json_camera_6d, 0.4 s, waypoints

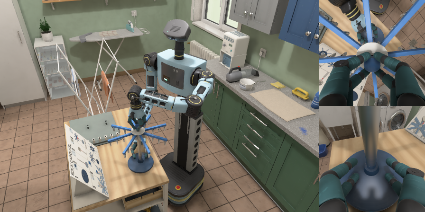R -124 323 1481, 7 90 -43, -100 5 -5, 55, tips 19 -36 131, 19 36 131, -19 36 131, -19 -36 131. L -124 116 1314, 1 82 57, 88 26 -39, 5, tips 19 11 129, 19 -10 130, -19 -10 130, -19 11 130. Base. Camera 1155, -1 -82 -57
{"right": {"position": [-0.124, 0.323, 1.481], "rotation": [0.024, -0.437, -0.899, -0.998, 0.048, -0.050], "gripper": 0.055, "thumb": [0.019, -0.036, 0.131], "index": [0.019, 0.036, 0.131], "middle": [-0.019, 0.036, 0.131], "ring": [-0.019, -0.036, 0.131]}, "left": {"position": [-0.124, 0.116, 1.314], "rotation": [0.468, -0.508, 0.724, 0.884, 0.259, -0.390], "gripper": 0.005, "thumb": [0.019, 0.011, 0.129], "index": [0.019, -0.010, 0.130], "middle": [-0.019, -0.010, 0.130], "ring": [-0.019, 0.011, 0.130]}, "base": [0.000, 0.000, 0.000]}

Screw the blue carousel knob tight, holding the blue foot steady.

{"right": {"position": [-0.124, 0.327, 1.484], "rotation": [0.028, -0.431, -0.902, -0.998, 0.046, -0.053], "gripper": 0.056, "thumb": [0.019, -0.036, 0.131], "index": [0.019, 0.036, 0.131], "middle": [-0.019, 0.036, 0.132], "ring": [-0.019, -0.036, 0.131]}, "left": {"position": [-0.124, 0.116, 1.313], "rotation": [1.000, -0.006, -0.011, -0.006, 0.568, -0.823], "gripper": 0.000, "thumb": [0.018, 0.000, 0.124], "index": [0.019, 0.009, 0.120], "middle": [-0.019, 0.008, 0.120], "ring": [-0.019, -0.009, 0.120]}, "base": [0.000, 0.000, 0.000]}
